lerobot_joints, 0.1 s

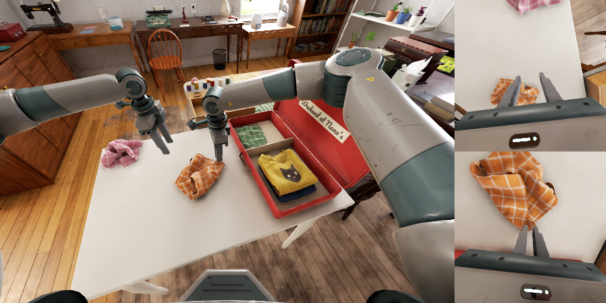R joints 97 8 -112 89 -81 70 -28, 593 36 38, -2 0 -100, 96 27 -2, 14. L joints 88 48 -91 103 93 -81 -34, 603 238 94, 0 -14 -99, 100 0 0, 51. Torso joints 642. Base. Head 0 48. Camera 135 2 585, 67 0 -75, 0 -100 0
{"right_j1.pos": 96.6, "right_j2.pos": 7.8, "right_j3.pos": -111.7, "right_j4.pos": 88.6, "right_j5.pos": -81.4, "right_j6.pos": 69.9, "right_j7.pos": -27.7, "right_grip.pos": 11, "left_j1.pos": 87.9, "left_j2.pos": 47.6, "left_j3.pos": -90.6, "left_j4.pos": 103.4, "left_j5.pos": 92.6, "left_j6.pos": -81.4, "left_j7.pos": -34.5, "left_grip.pos": 40, "t1.pos": 641.5, "forward.pos": 0.0, "left.pos": 0.0, "turn_left.pos": 0.0, "pan.pos": 0.0, "tilt.pos": 48.0}

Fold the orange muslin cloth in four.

{"right_j1.pos": 96.0, "right_j2.pos": 7.6, "right_j3.pos": -112.2, "right_j4.pos": 87.8, "right_j5.pos": -81.0, "right_j6.pos": 69.3, "right_j7.pos": -17.7, "right_grip.pos": 8, "left_j1.pos": 87.9, "left_j2.pos": 47.6, "left_j3.pos": -90.6, "left_j4.pos": 103.4, "left_j5.pos": 92.6, "left_j6.pos": -81.4, "left_j7.pos": -34.5, "left_grip.pos": 40, "t1.pos": 641.5, "forward.pos": -0.1, "left.pos": 0.0, "turn_left.pos": 0.0, "pan.pos": -0.1, "tilt.pos": 48.0}
